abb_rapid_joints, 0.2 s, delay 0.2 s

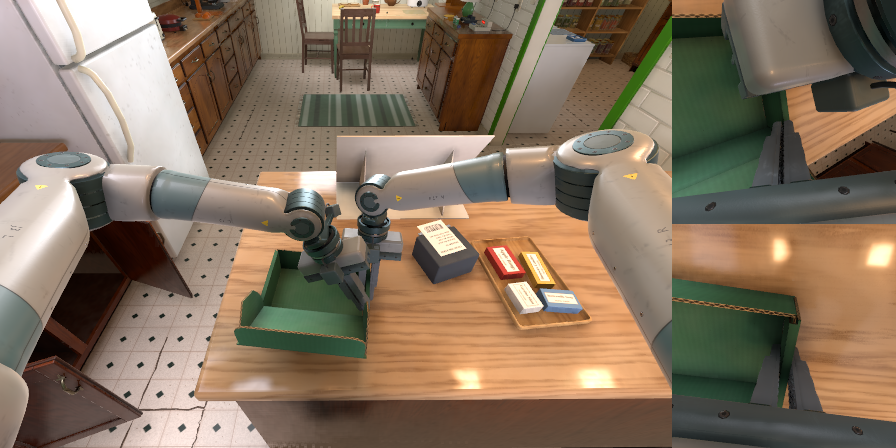R joints 89 15 -115 88 -75 69 68, 546 -39 29, -25 1 -97, -3 -100 -1, 11. L joints 82 28 -101 113 -96 53 82, 487 -27 83, -8 -44 -89, -1 -90 44, 2. Torso joints 847. Base. Camera 131 7 662, 71 5 -70, 7 -100 0
T_ROB_R: MoveAbsJ [88.7,15.3,-115.2,87.6,-74.9,68.7,68.1], vmax, fine, tool0;
T_ROB_R: g_MoveTo 10.7;
T_ROB_L: MoveAbsJ [81.6,28.0,-101.2,113.0,-95.6,53.4,82.2], vmax, fine, tool0;
T_ROB_L: g_MoveTo 2.3;
Set_torso [846.9];
Set_base [0.0,0.0,0.0];

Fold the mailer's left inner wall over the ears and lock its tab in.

T_ROB_R: MoveAbsJ [89.0,15.0,-115.0,87.4,-74.5,69.1,68.2], vmax, fine, tool0;
T_ROB_R: g_MoveTo 29.8;
T_ROB_L: MoveAbsJ [80.6,26.7,-102.2,110.8,-95.3,54.0,81.5], vmax, fine, tool0;
T_ROB_L: g_MoveTo 15.0;
Set_torso [844.9];
Set_base [0.1,-0.1,0.0];
